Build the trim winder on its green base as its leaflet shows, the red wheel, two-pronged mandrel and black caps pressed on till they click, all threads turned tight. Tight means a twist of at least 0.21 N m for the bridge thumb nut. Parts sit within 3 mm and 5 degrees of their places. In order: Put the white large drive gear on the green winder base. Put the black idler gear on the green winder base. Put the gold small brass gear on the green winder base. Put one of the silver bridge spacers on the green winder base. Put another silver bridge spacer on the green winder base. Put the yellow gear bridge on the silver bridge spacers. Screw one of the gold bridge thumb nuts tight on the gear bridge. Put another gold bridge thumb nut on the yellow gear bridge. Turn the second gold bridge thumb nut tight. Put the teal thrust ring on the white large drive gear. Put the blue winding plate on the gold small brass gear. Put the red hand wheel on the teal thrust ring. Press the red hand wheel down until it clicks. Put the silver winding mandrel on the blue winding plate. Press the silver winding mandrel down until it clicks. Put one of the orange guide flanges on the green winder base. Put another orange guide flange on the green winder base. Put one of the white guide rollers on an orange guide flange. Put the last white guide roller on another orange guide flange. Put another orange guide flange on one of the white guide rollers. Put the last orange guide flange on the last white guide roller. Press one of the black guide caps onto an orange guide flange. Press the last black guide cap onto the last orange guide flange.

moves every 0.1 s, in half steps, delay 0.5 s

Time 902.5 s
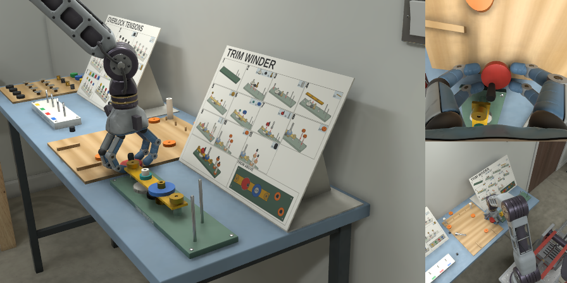C520 R447622547500600500575500566048t519467633i518531632m482531632r482469632e379495536

Rt500504499r500504499
Rt500506500i500495500m500495500r500504500
Ri500495500m500495500r500504500
Rt500500499i500499500m500499500r500501500
Rt500505497i500490496m500490496r500510496
Rt500512494i500481490m500481490r500519490
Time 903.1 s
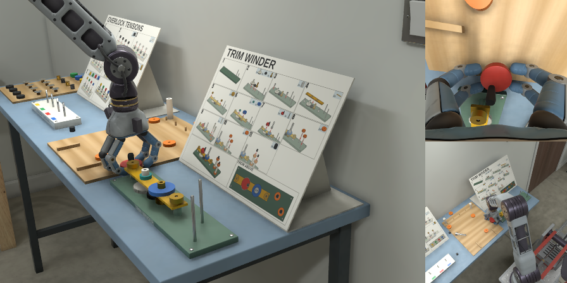C520 R447623547500600500575500566042t519471631i518529631m482530631r482471631e380495536

Rt500514493i500478488m500478488r500522488
Rt500510495i500484493m500485493r500516492
Rt499508497i500488496m500488497r500514494
Rt499507498i500489497m500490498r500513495
Ri500490496r500512495
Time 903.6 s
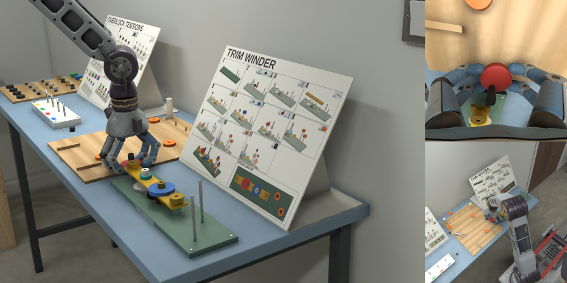C520 R447623547500600500575500566036t519474630i518526631m482526631r482474631e380495536

Rt500506498i500490496m500490497r500510496
R500496500t500504498i500493497m500493498r500507497
R500480500500502500500t500501499i500497499m500497499r500503499
R501462498500508500500t499500500i500500501m500499500r500501500
R502448493500518500500t500499500i500501500m500501500r500500499
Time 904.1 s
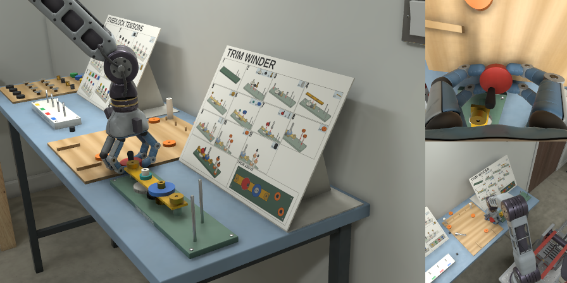C520 R447623547500600500575500566031t518476629i518523629m482523629r482477629e380495536

R506444490500524500500r500500499
R504456493500520500500t500499500i500500499r500499500
R503474495500512500500t500497500i500502499m500502500r500497500
R501488498t500493501i500507500m500507501r500493501
Rt500492503i500509502m500509503r500491502
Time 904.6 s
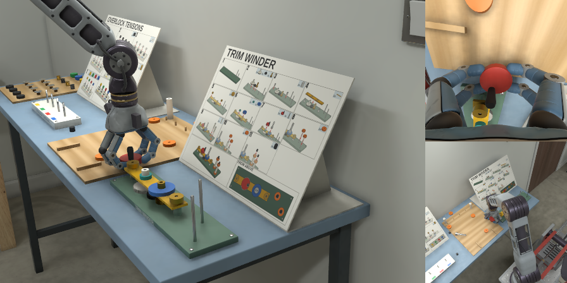C520 R447619547500600500577500564033t518475629i518524630m482525629r482476630e378494536

Ri500507502m500507502
Rt500499501i500503501m500502501r500497501
hold
Ri500499500m500499500
hold
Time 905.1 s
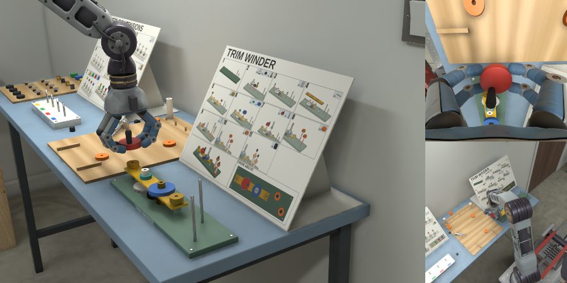C520 R448610545500600500585500552040t518471630i518527630m482528630r482473630e373491534

hold
hold
hold
hold
R492488492513510511500
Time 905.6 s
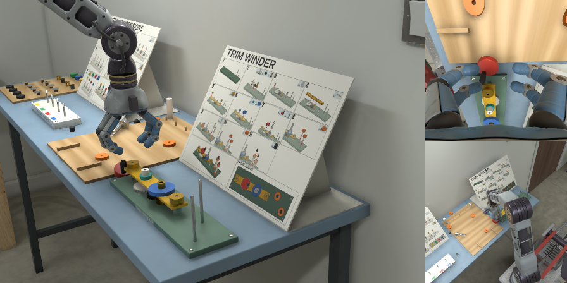C520 R448610545500600500585500552050t518467632i518534632m482533632r482466632e373491534

R484478485526520521500
R484478485528518520500
R488484493522512515500
R493492496
R498498499
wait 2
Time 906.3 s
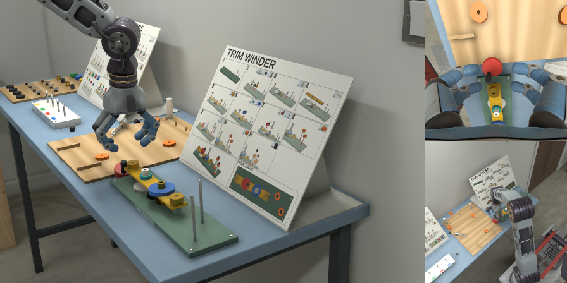C520 R446607544492599511589502545049t518467632i518533632m482533632r482467632e373491531

Rm500494503r500506503
hold
Rm500494503r500506503
Rm500494503r500506503
Rm500497503r500504503
Rm500499503r500502503
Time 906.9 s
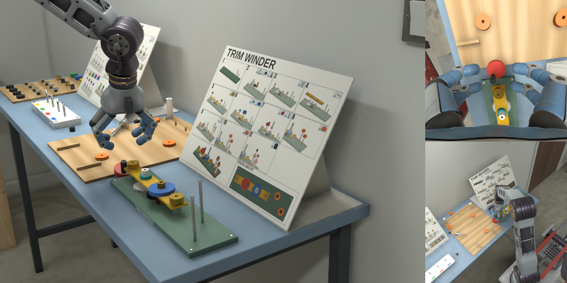C520 R444605543487597519591504542049t518467632i518533632m482533632r482467632e374491529

Rm500502503r500499503
Rm500503503r500497503
Rm500503503r500497503
Rm500503503r500496503
Rm500504503r500496503
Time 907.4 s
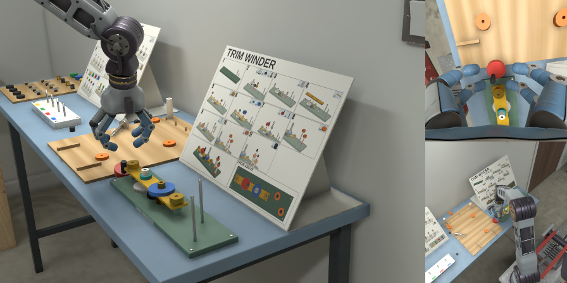C520 R444605543487597519591504542049t518467632i518533632m482525637r482475637e374491529

Rm500504503r500496503
Rm500504502
Rm500505502r500496502
Rm500505502r500495502
Rr500495502
Rm500503502r500496502
Rm500502501
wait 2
